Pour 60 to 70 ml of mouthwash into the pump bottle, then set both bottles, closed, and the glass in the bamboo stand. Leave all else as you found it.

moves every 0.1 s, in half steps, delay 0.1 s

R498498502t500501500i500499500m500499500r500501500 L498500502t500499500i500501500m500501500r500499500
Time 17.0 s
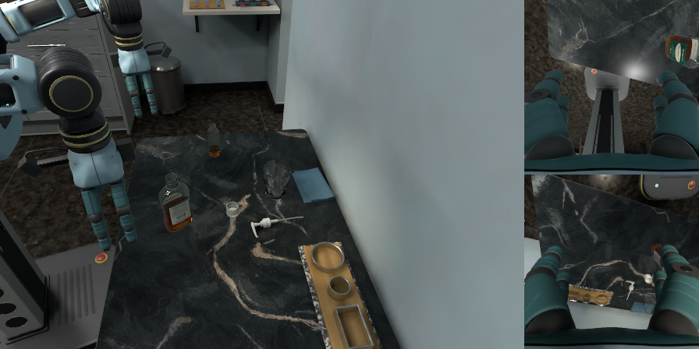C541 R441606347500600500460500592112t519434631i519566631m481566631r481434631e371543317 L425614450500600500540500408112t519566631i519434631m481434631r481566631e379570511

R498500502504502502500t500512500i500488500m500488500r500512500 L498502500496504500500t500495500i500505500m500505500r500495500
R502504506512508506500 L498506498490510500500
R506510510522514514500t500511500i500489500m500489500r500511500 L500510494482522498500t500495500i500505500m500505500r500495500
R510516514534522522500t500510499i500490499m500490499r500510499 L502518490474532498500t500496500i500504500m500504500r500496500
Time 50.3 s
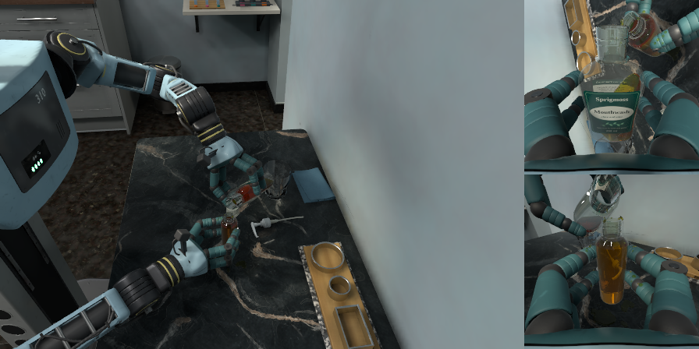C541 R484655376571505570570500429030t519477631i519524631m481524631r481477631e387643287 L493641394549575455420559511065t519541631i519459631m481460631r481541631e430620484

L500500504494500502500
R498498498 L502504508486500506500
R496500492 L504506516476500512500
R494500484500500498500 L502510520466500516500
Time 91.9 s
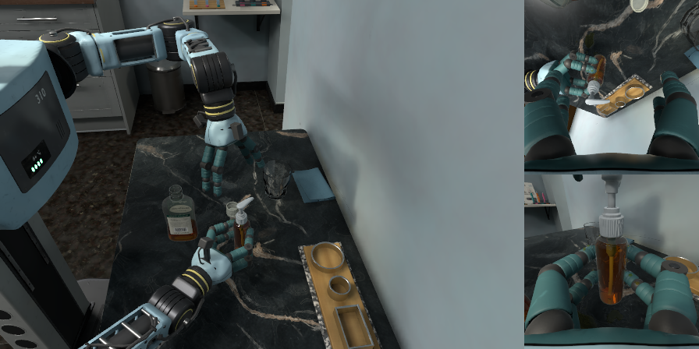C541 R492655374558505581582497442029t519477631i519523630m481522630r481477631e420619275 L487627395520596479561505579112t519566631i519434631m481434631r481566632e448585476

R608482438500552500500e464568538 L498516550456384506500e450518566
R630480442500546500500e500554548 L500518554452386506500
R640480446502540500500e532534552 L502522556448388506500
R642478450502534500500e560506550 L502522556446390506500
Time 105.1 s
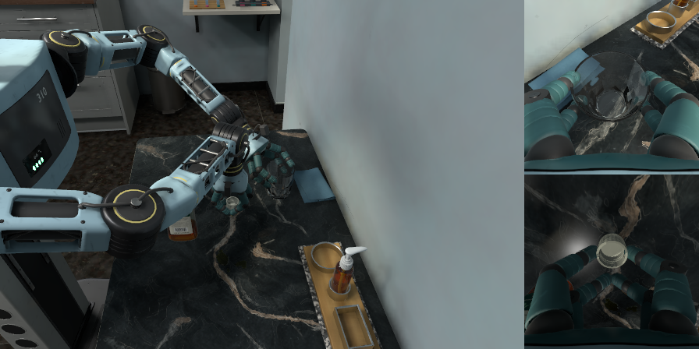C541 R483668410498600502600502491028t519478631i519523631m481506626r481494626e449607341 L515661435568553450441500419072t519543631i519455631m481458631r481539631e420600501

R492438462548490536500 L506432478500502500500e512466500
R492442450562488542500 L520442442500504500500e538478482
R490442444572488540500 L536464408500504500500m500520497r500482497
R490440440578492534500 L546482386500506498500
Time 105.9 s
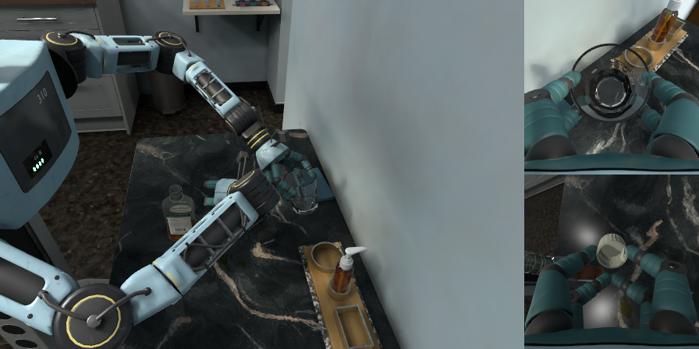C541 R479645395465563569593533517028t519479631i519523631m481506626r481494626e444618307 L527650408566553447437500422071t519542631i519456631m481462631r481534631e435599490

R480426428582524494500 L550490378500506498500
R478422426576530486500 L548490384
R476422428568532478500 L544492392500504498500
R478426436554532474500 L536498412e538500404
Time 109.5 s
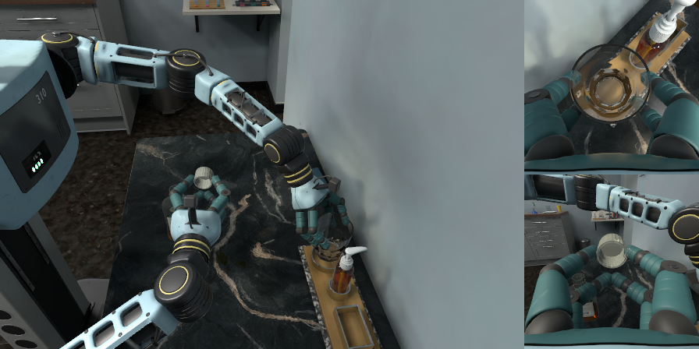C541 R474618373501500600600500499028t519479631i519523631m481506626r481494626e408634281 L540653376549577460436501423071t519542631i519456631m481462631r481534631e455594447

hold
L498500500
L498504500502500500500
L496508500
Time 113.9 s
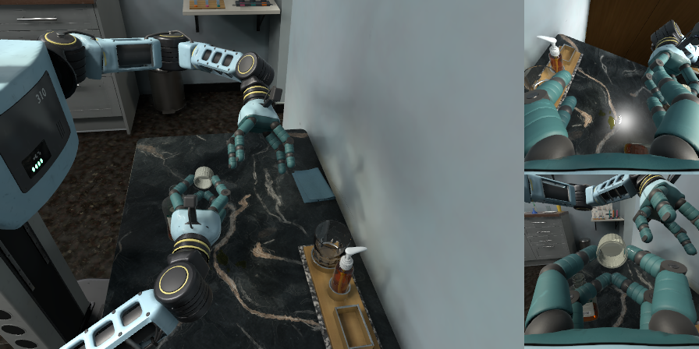C541 R474618373501500600600500499028t519479631i519523631m481506626r481494626e408634281 L499612388507542410408468478096t519556631i519444631m481444631r481556631e440597486

L376506522438524452500
L394520510450516454500e410586526
L418524496462510462500e430582504
L448518484476506474500e460564488
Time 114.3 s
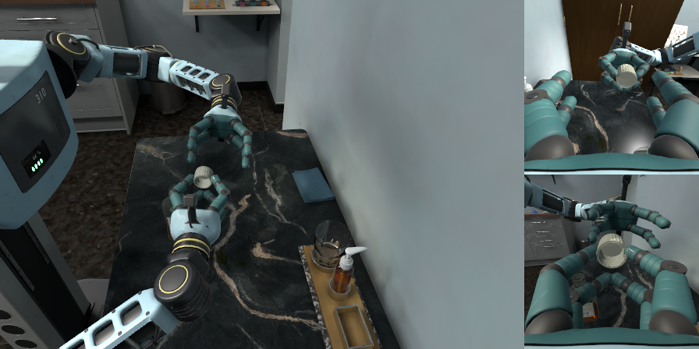C541 R473618373501500600600500499028t519479631i519523631m481506626r481494626e408634281 L478612391501508400400491498096t519556631i519444631m481444631r481556631e422611496

L474510476e486544482
L490502480e500524484
hold
hold
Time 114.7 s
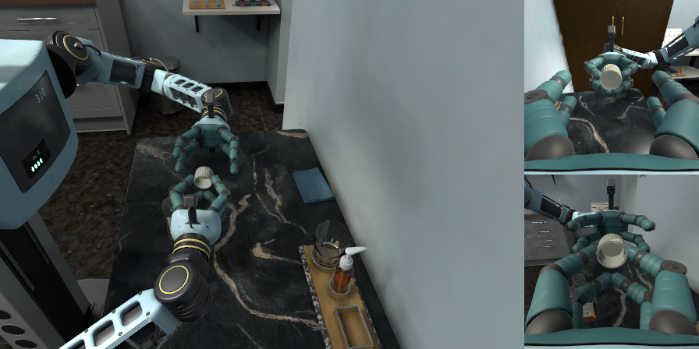C541 R474618373501500600600500499028t519479631i519523631m481506626r481494626e408634281 L474613387499501400400500501096t519556631i519444631m481444631r481556631e417620494

hold
hold
hold
hold
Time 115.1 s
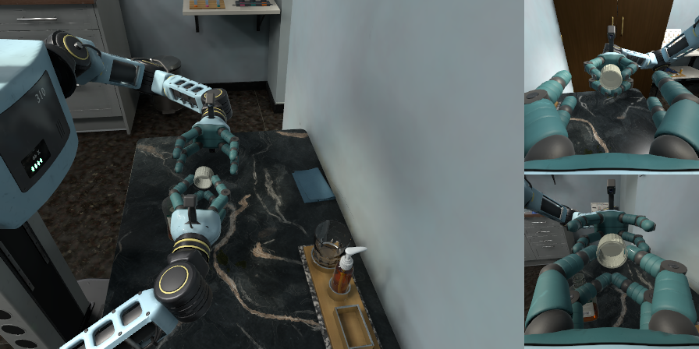C541 R474618373501500600600500499028t519479631i519523631m481506626r481494626e408634281 L474613387499501400400500501096t519556631i519444631m481444631r481556631e417620494

L500500500
hold
hold
hold
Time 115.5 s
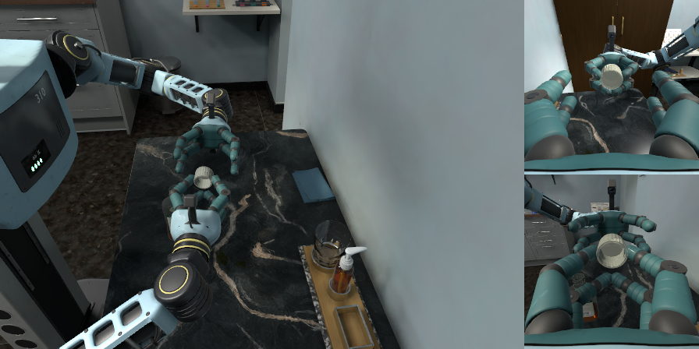C541 R474618373501500600600500499028t519479631i519523631m481506626r481494626e408634281 L474613387499501400400500501096t519556631i519444631m481444631r481556631e418620493

L498498488t499494500i500506500m500507500r500493500
L498498474t499488500i500512500m500513500r500487500
L498498462502498498500t500488500i500512500m500513500r500487500
Rt499514496i501475490 L498498456t500488500i500512500m500513500r500487500
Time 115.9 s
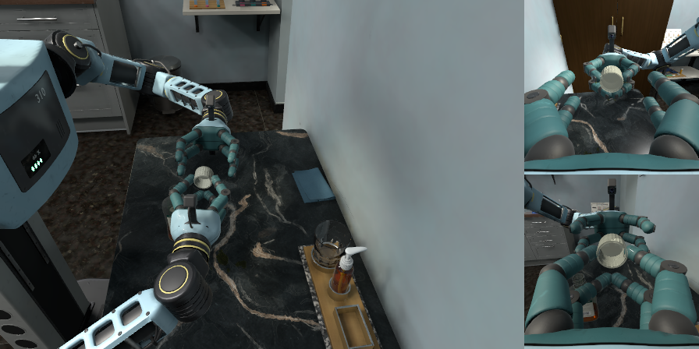C541 R474618373501500600600500499028t519479631i519523631m481506626r481494626e408634281 L474613384499501400400500501082t518548631i519451631m481451631r481549631e419621492

L496498462t500488500i500512500m500513500r500487500
L498498470500500500500t500488500i500512500m500513500r500487500
Lt500488500i500512500m500512500r500488500
L498500494t500493500i500512500m500510500r500490500
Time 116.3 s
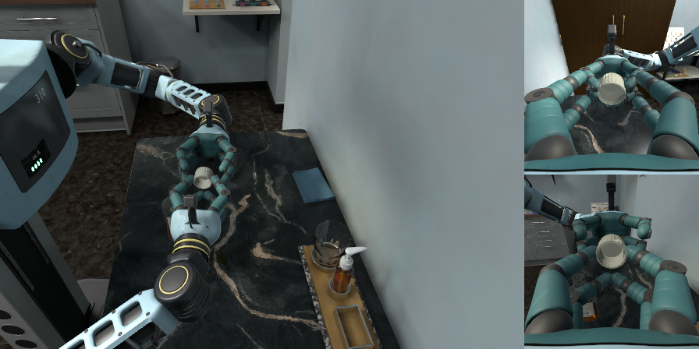C541 R474618373501500600600500499028t518478631i519522631m481506626r481494626e408634281 L474613378500501400400500500054t518534631i519464631m481466631r481535631e422622489

Lt500495500i500505500m500505500r500495500
Lt500496500i500505500m500504500r500496500
L498498500t500495499i500505499m500505499r500495499
Lt500495500i500506500m500505500r500495500
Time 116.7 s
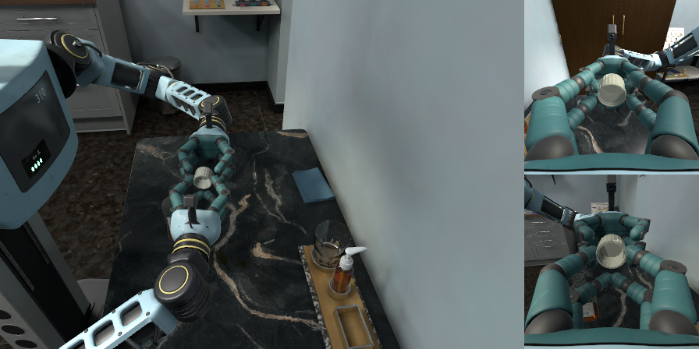C541 R474618373501500600600500499028t518478631i519522631m481506626r481494626e408634281 L474613378500501400400500500040t518528631i519471631m481472631r481528631e422622489

L498498500498500500500t500495500i500505500m500505500
L498500500496502500500t500496500i500505500m500504500r500496500
Lt500495500i500505500m500504500r500496500
Lt500495500i500505500m500504500r500496500
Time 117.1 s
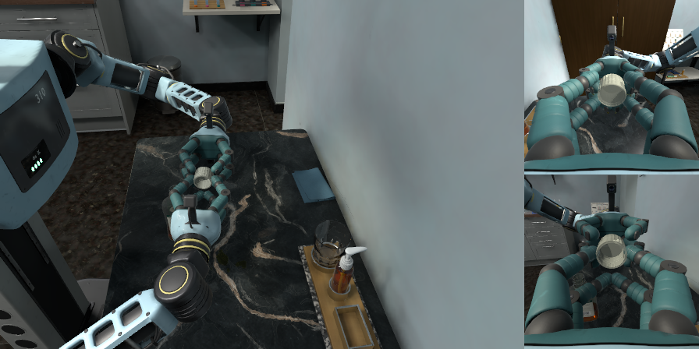C541 R474618373501500600600500499028t518478631i519522631m481506626r481494626e408634281 L474613377499500400400500501027t518522631i519478631m481478631r481523631e422623488

Lt500495500i500505500m500504500r500496500
Lt500495500i500505500m500504500r500496500
Lt500495500i500505500m500504500r500496500
Lt500495500i500505500m500504500r500496500
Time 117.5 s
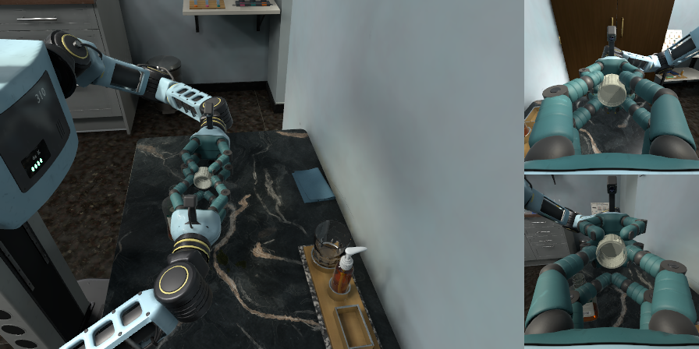C541 R474618373501500600600500499028t518478631i519522631m481506626r481494626e408634281 L474613377499500400400500501016t518516631i519483631m481482631r481518631e422623488

Lt500499500i500505500m500504500r500496500
Lt500501500i500505500m500499500r500501500
Li500506500
Li500506500
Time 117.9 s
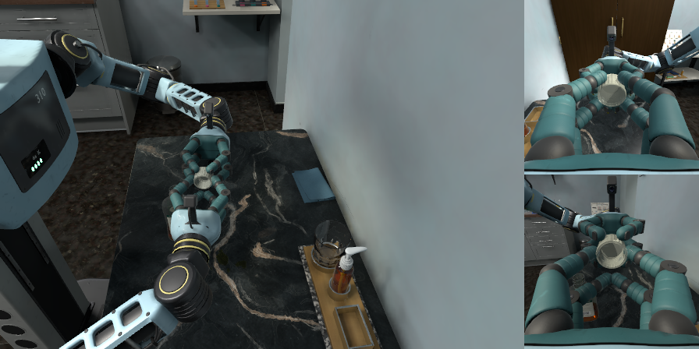C541 R474618373501500600600500499028t518478631i519522631m481506626r481494626e408634281 L474613377499500400400500501012t518515631i519487632m481483631r481517631e422623488

Li500507499
Li500508499
Lt500491497i500513494m500512496r500488496
Lt500483493i500524487m500523490r500476490
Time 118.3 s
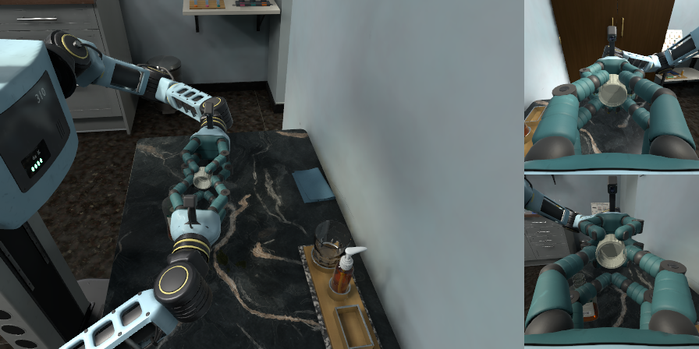C541 R473618373501500600600500499028t518478631i519522630m481506626r481494626e408634281 L474613377499500400400500501010t518516631i519490633m481483631r481519631e422623488

Lt500478489i500532478m500530484r500469484
Lt500484492i500528482m500525487r500473486
Rt501513496i499481493m500495498r500505498 Lt499490495i500521488m500518492r500480491
Rt500505499i500493498m500498499r500502499 Lt499489495i500523486m500520490r500477489
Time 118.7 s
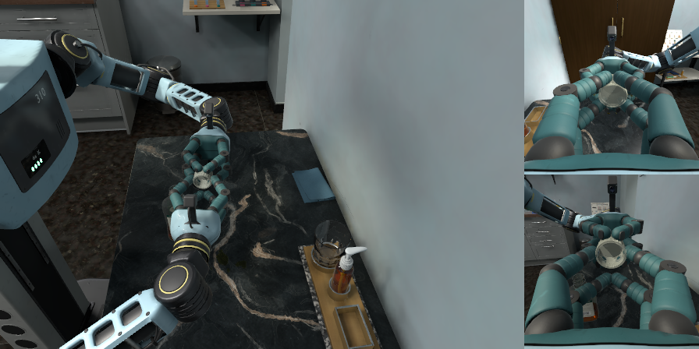C541 R473618373501500600600500499028t518477631i519522630m481506626r481494626e408634281 L474613377499500400400500501000t519509629i519493631m481488630r481515630e422623488

R498498498t500499500i500501500m500501500r500499500 Lt499487493i500526483m500523487r500474487
R498498496t499497500i500503500m500503500r500497500 Li500525484m500522488r500475487
R498498494t500496500i500505500m500505500r500495500 Lt499490495i500521488m500518491r500480491
R498498488t500485499i500516500m500522503r500478503
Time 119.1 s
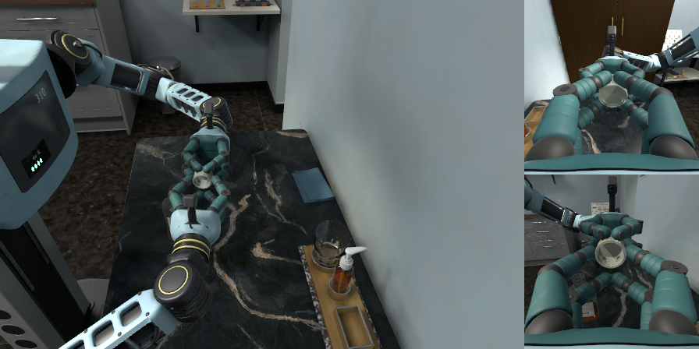C541 R473618373501500600600500499033t518475631i519524631m481508626r481492626e408634281 L474613377499500400400500501000t519509629i519493631m481488630r481515630e422623488

R498498478t501474499i500526500m500536505r500464505
R498500460t500469499i500533500m500544504r500457504
R494506446t500479500i500523500m500534502r500466502 L498498500
R482534460498498500500t500490500 L504488504508502504500
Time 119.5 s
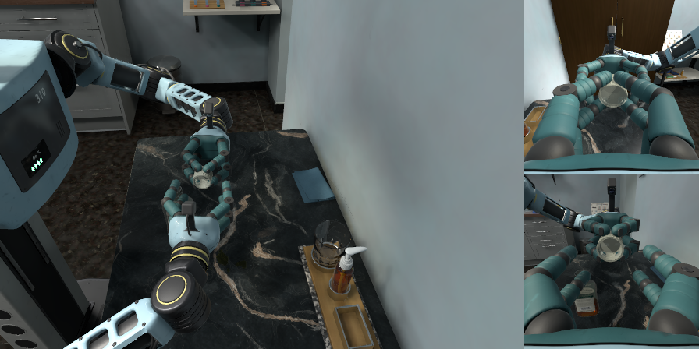C541 R473618368501500600600500499087t518447631i519550632m481543632r481457632e406633279 L474613377499500400400500501001t519510629i519493631m481488630r481516630e422623488

R470568486494494500500 L510478506518504508500
R458598512492492500500m500504500 L518468510534502516500
R452610524492490500500m500502500 L526462512546496524500
R448608528492490500500r500499500 L530464512554486530500t499489495i500522487m500519491r500478490
